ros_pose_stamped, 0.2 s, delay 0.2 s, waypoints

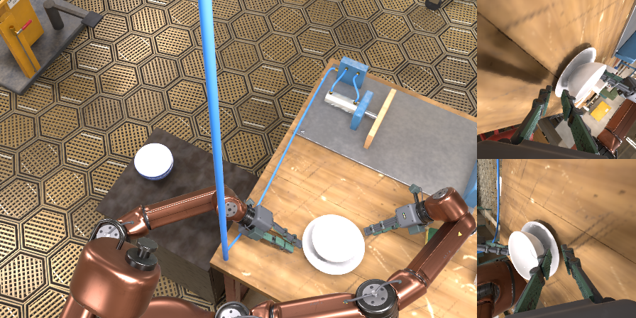R 293 -737 964, 17 55 -82, 0 -83 -56, 26. L 323 -475 955, -46 -66 -60, -4 -66 75, 26. Camera -137 -175 2485, 46 -13 -88, -28 -96 0
right_pose: {position: {x: 0.2932, y: -0.7370, z: 0.9645}, orientation: {x: -0.952, y: 0.026, z: -0.083, w: 0.292}}
right_gripper: {position: 0.0264}
left_pose: {position: {x: 0.3229, y: -0.4751, z: 0.9547}, orientation: {x: 0.887, y: -0.114, z: -0.205, w: 0.397}}
left_gripper: {position: 0.0260}

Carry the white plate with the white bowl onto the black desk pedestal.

right_pose: {position: {x: 0.3055, y: -0.7202, z: 0.9411}, orientation: {x: -0.952, y: -0.022, z: -0.068, w: 0.296}}
right_gripper: {position: 0.0224}
left_pose: {position: {x: 0.3174, y: -0.4984, z: 0.9349}, orientation: {x: 0.888, y: -0.113, z: -0.205, w: 0.397}}
left_gripper: {position: 0.0219}
